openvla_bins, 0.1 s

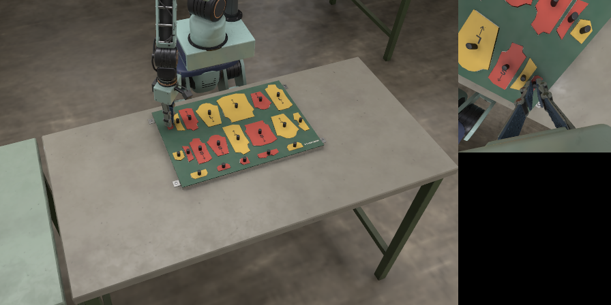R -212 -115 1674, -7 65 76, -31 71 -63, 11. Base. Camera 1222, 2 -66 -76

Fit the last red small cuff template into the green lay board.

128 128 128 128 128 128 38 128 128 128
